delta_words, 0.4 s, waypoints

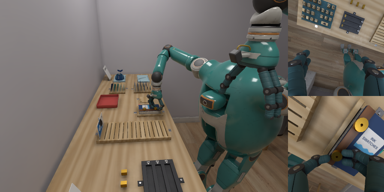R 88 533 998, 1 100 0, -67 1 74, 25, tips 0 -22 130, 12 20 131, -12 20 130. L 266 174 381, 0 100 0, -34 0 94, 126, tips 0 75 145, 12 -74 147, -12 -74 147. Base. Camera 580, 0 40 92, 100 0 0

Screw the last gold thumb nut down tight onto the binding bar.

R left 1 down 1 away 1 tipnear 1 ccw 53 close 1t500500500i500500500m500499500 L up 1 B500500500
